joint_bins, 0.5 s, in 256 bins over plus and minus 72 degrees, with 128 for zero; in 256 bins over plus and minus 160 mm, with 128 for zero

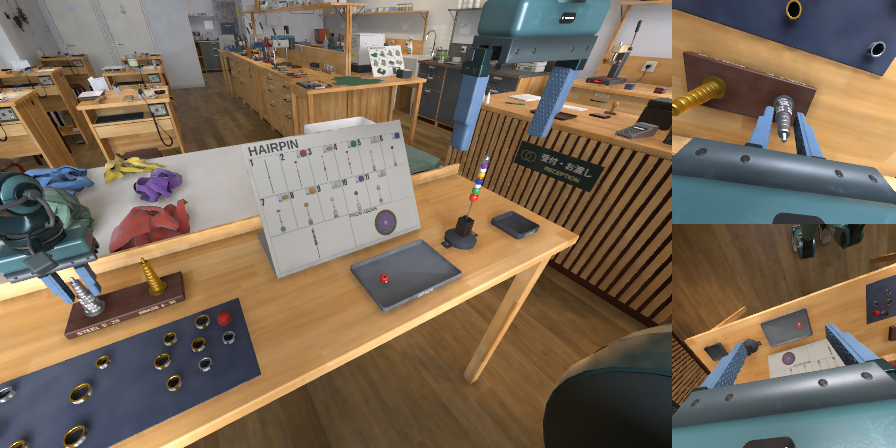R joints -6 128 33 102 -47 102 -150, 348 -332 371, 0 0 -100, 0 100 0, 110. L joints 97 31 -113 56 -74 78 -149, 606 283 68, 0 1 -100, -15 99 1, 29. Torso joints 384. Base. Camera 111 -32 475, 76 -29 -59, -36 -93 0

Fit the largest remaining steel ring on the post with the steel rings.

128 128 128 128 128 128 128 255 140 144 124 169 125 125 151 68 129 128 128 128
